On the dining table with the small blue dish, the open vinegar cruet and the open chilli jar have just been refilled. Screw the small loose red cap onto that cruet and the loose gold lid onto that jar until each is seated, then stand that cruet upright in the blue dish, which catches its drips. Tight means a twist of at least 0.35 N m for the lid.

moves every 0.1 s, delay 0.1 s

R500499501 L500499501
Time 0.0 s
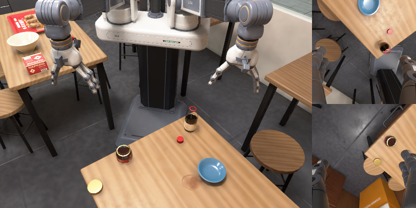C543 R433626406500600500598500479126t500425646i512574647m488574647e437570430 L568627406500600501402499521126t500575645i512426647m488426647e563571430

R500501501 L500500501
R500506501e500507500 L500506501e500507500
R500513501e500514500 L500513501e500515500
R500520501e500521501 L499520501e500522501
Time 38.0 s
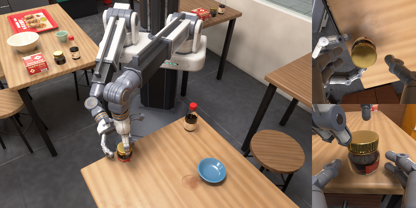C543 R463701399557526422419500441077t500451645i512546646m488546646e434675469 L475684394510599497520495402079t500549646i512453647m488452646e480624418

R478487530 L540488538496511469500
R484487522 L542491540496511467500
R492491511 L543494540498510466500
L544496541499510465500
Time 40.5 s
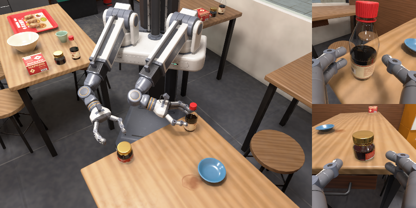C543 R456697409557526422419500441077t500452646i512546646m488547646e429670478 L537694431594526477476500403062t500541645i512461647m488462646e492668465

Lt500495500i500505500m500505500
Lt500495500i500505500m500505500
Lt500495500i500505500m500505500
Lt500496499i500503499m500503499
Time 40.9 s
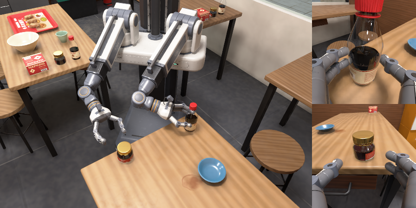C543 R456697409557526422419500441077t500452646i512546646m488547646e429670478 L540695431594526477476500403052t500535646i512466647m488467647e495669465

Lt500487497i500510498m500509498
Lt500479494i500516496m500515496
Lt500478494i500517496m500517496
Lt500478494i500519496m500518496
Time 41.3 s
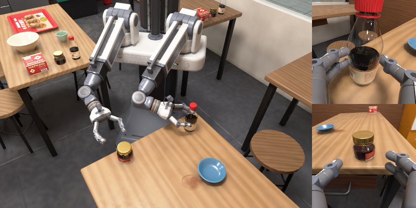C543 R456697409557526422419500441077t500452646i512546646m488547646e429670478 L540695431594526477476500403049t500533645i512467647m488467646e495669465

hold
L500497500
L500486500
L501474498
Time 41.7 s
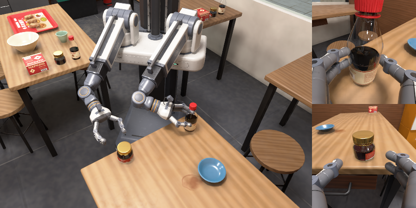C543 R456697409557526422419500441077t500452646i512546646m488547646e429670478 L540695430594526477476500403049t500533645i512468647m488468646e495667465

L505463487
L508459472
L512461459
L513467451499500499500
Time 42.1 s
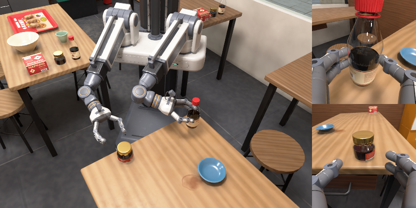C543 R456697409557526422419500441077t500452646i512546646m488547646e429670478 L541682425594527477476500403049t500533645i512468647m488468646e496658460

L515477446
L515487444
L515500444
L514511445
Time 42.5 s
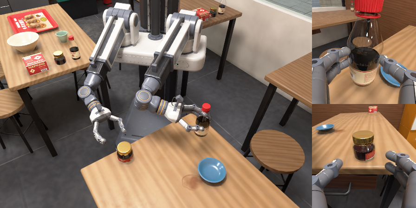C543 R456697409557526422419500441077t500452646i512546646m488547646e429670478 L548673400594526478477500403049t500533645i512468647m488468646e500652434

L514521447
L513526451
L511524460
L508518472
